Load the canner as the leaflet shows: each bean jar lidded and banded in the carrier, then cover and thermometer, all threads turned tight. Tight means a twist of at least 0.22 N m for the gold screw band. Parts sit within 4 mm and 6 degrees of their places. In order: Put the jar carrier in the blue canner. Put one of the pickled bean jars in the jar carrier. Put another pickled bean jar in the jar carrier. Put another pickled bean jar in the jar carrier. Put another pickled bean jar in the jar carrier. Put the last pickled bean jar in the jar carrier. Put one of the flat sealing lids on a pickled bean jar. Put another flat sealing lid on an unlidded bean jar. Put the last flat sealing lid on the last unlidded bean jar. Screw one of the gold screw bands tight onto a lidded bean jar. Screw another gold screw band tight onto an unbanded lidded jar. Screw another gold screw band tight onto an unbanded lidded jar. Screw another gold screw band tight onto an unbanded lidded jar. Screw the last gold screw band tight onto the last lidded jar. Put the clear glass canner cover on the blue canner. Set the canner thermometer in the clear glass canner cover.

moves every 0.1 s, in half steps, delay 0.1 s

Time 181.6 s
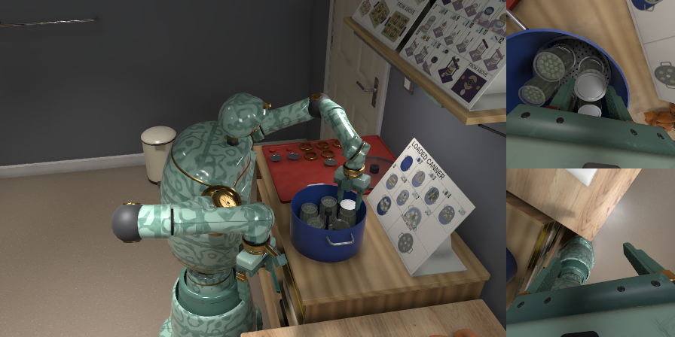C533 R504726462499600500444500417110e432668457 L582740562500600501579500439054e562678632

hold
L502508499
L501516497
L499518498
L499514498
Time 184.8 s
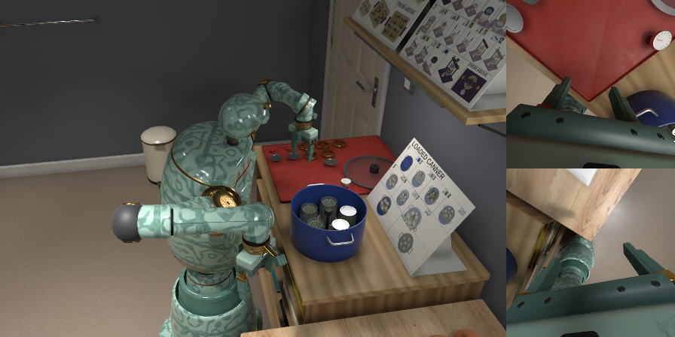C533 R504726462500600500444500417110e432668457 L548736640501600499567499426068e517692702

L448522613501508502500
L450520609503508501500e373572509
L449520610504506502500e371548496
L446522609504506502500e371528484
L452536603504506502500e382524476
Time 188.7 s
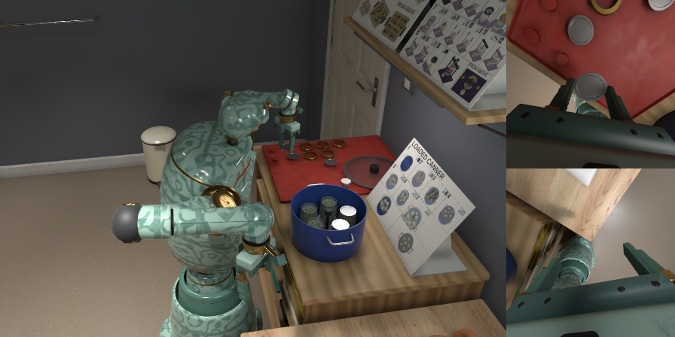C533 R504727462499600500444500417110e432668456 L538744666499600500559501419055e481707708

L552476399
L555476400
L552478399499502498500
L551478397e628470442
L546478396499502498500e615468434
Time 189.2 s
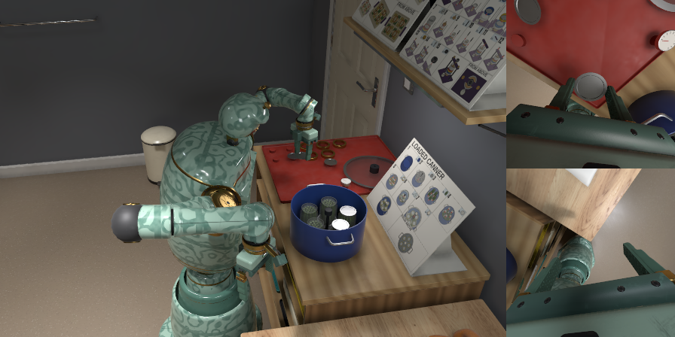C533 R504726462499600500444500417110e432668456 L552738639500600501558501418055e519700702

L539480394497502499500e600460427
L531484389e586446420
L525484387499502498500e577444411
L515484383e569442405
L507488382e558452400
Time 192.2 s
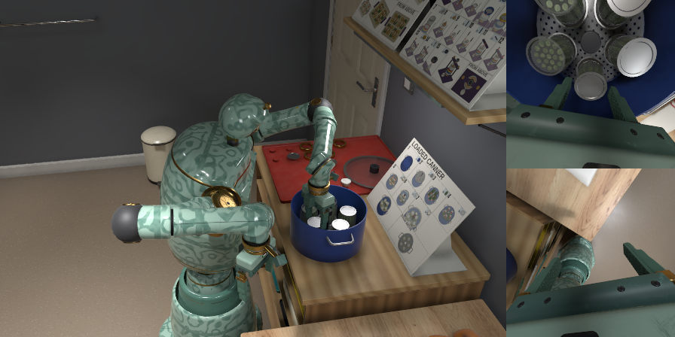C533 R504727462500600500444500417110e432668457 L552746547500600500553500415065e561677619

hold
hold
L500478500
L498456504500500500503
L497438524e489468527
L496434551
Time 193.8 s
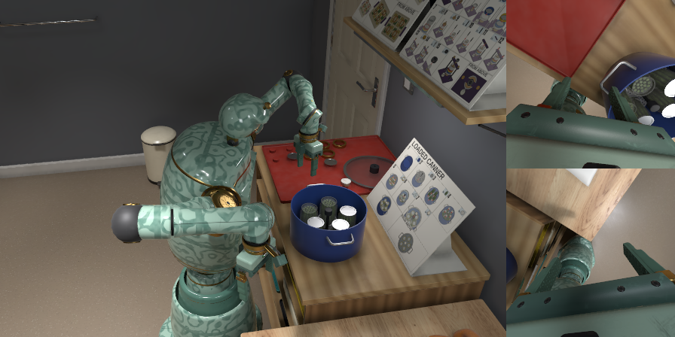C533 R504727462500600500444500417110e432668457 L550732609500600498554498416068e541673678

L492518627
L492520624
L492520624
L492522627
L492522627
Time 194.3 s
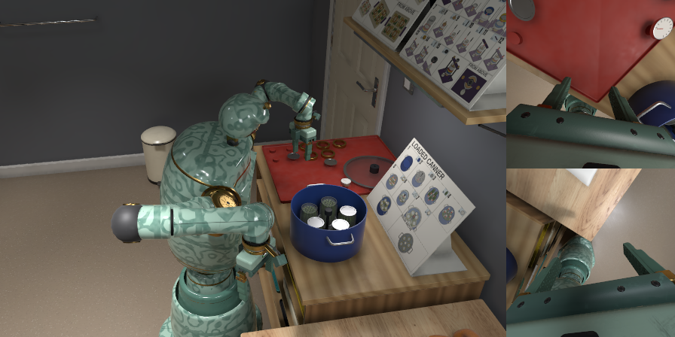C533 R504727462500600500444500417110e432668457 L549737642500600498554498416068e514693703

L492522627
L492522627
L492524624e419542502
L492536617e424520498
L490550603e438516494
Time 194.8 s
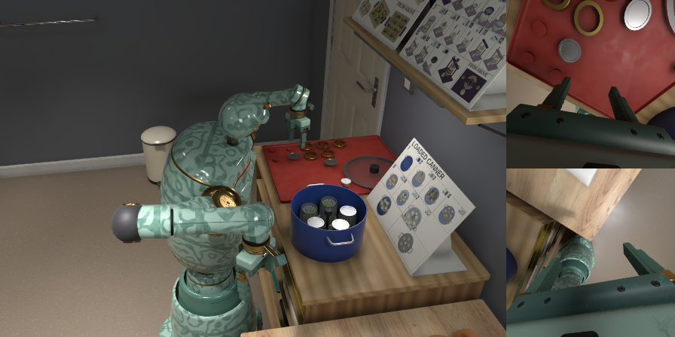C533 R504726462500600500444500417110e432668457 L548743676500600498554498416068e488712708

L493570575
L496582541
L498572518
L499550506e491524494
L498526501
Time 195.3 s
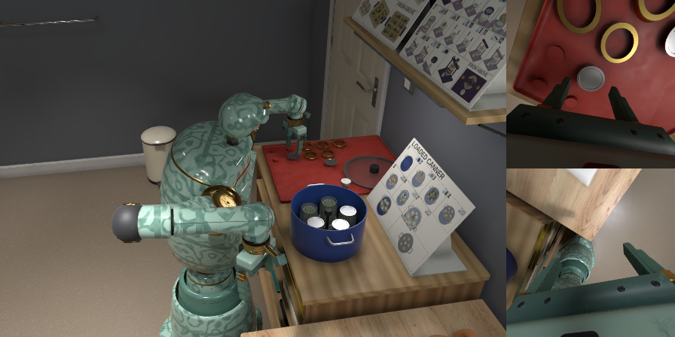C533 R504726462500600500444500417110e432668456 L547761689500600499554499416068e477718706

hold
L499500498
hold
hold
hold
L503508501
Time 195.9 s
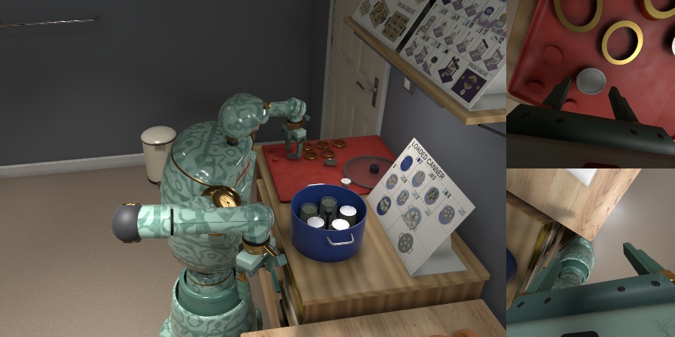C533 R504726462500600500444500417110e432668456 L547763689500600500554500416068e477721705

L503518501501500502500
L502520499
L500518500
L500510500
hold
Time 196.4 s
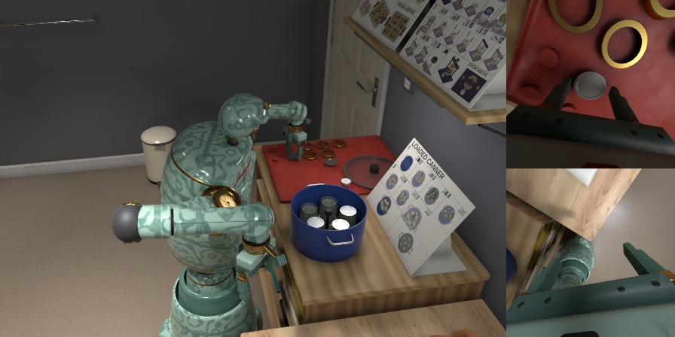C533 R504727462499600500444500417110e432668456 L547767689499600500554500416068e477721705

hold
L497500499500500500484
hold
hold
hold
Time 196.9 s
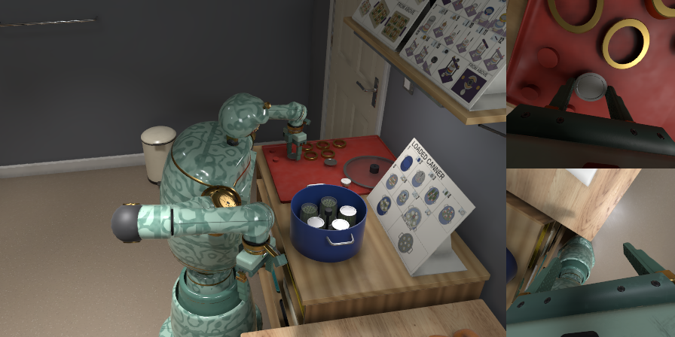C533 R504727462500600500444500417110e432668456 L547767689500600500554500416055e477721705

L500500500500500500496
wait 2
L500480500
L502458499e505490504
L503432493e512480507
L504414481500500500500e523468509
L511420449
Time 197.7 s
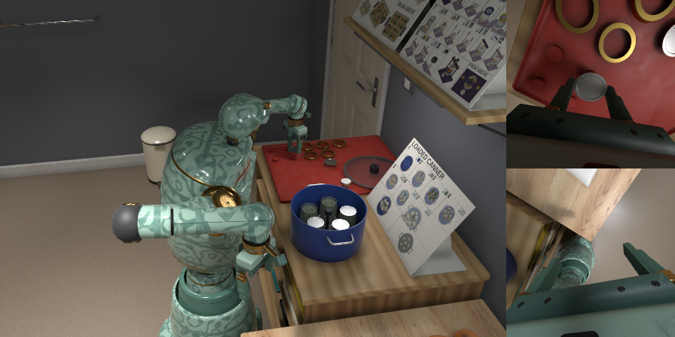C533 R504726462500600500444500417110e432668457 L547756688500600500554500416055e478719706

L519440414
L523456392
L523468385
L523474381
L523474381
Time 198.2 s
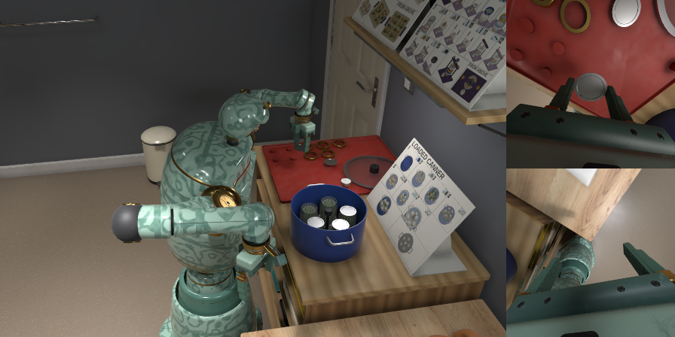C533 R504727462499600500444500417110e432668456 L552743663500600501554501416055e495706708

Re498500501 L524474379e611448471
L523474378
L523472381
L523474378
L524476382
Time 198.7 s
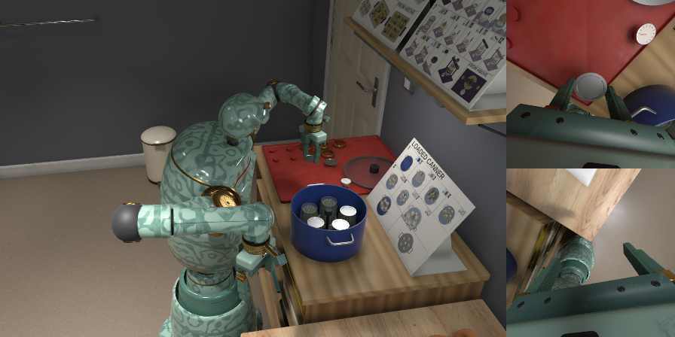C533 R504726462499600500444500417110e432668457 L558736631499600501554501416055e526691698

L523478381
L523484381
L524490382
L524496382
L521500384
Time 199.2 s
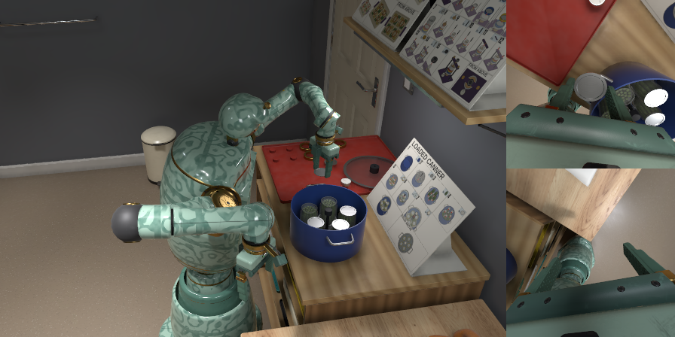C533 R504727462499600500444500417110e432668457 L564732599499600501554502416055e549679672

L520512394
L517524411e539514418
L510534447e525526452
L504536481e513524484
L501524497e506518498
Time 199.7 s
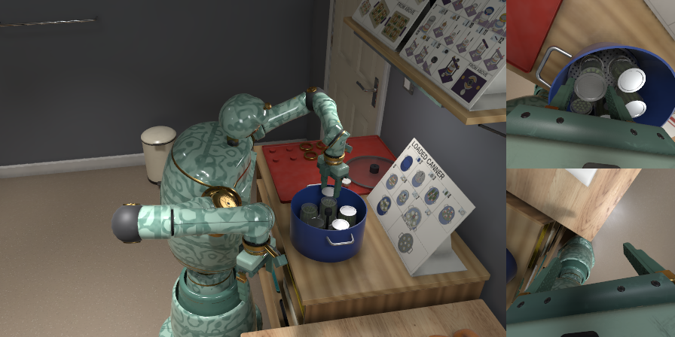C533 R504727462499600500444500417110e432668457 L568738577499600501554501416055e560679649

hold
hold
hold
L499510498
L501518497
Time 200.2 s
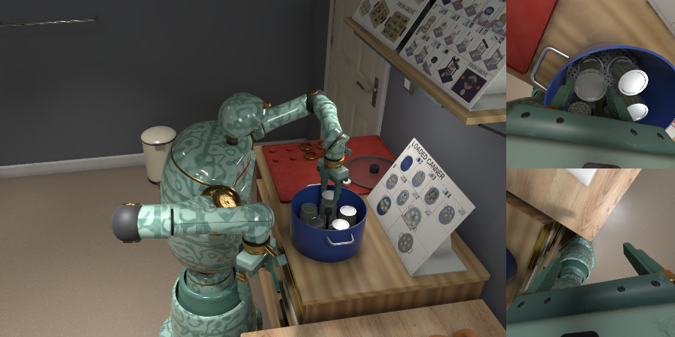C533 R504727462499600500444500417110e432668456 L568740577500600500554500416055e561682649

L499518498
L499514498
L500514500
L498512501
L498506501
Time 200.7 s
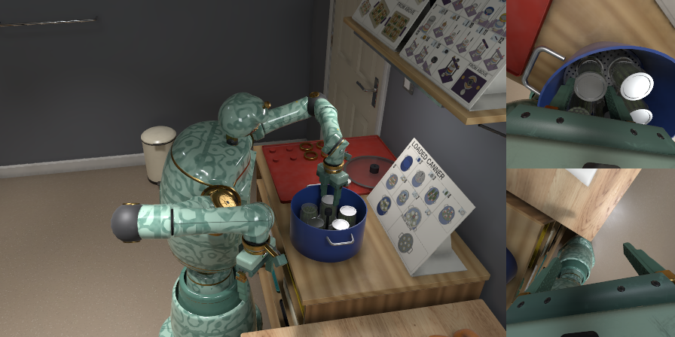C533 R504727462500600500444500417110e432668456 L568745576499600500554500416055e562684649

L500502500502500499510
L500500500
hold
hold
hold
hold
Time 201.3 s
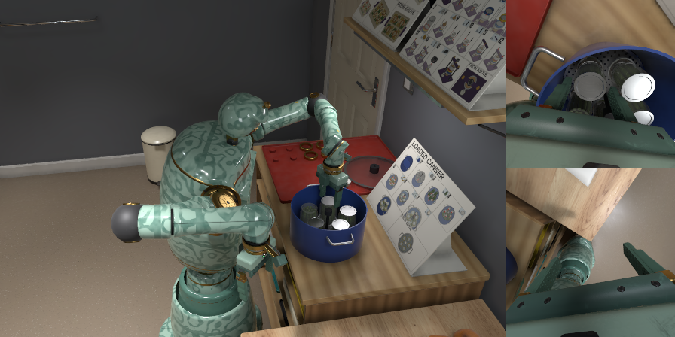C533 R504727462499600500444500417110e432668456 L568745576500600501554501416065e562685648

L500480500
L501458504500500500503
L502440525
L506432552497500499500
L512454586e468494577
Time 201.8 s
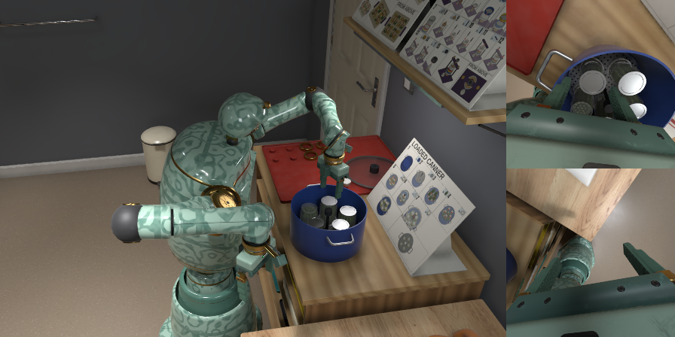C533 R504727462499600500444500417110e432668456 L569735580500600500554500416068e560680651

L518486611
L521502624
L521506626
L519512625503500501500
L519518625
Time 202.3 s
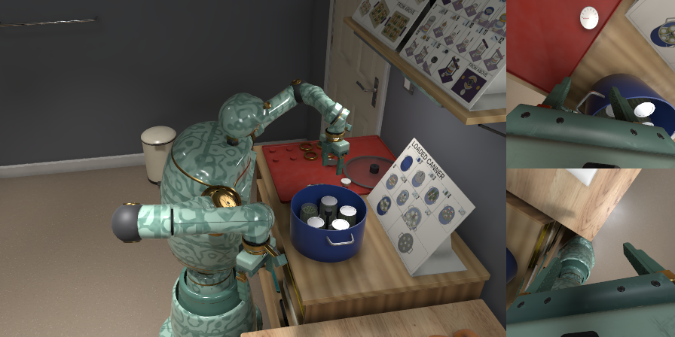C533 R504726462500600500444500417110e432668457 L574732610500600499554499416068e548683676

L519522625
L519524625
L519526625
L520524622
L519526625
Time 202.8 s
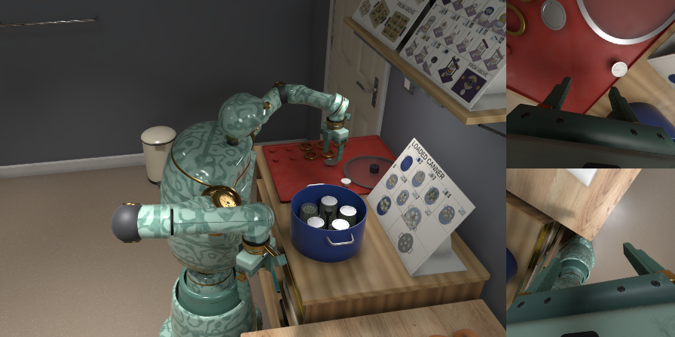C533 R504726462500600500444500417110e432668457 L581738644500600499554499416068e531693694

L518528623
L517538614
L514552599
L510572571
L506584542
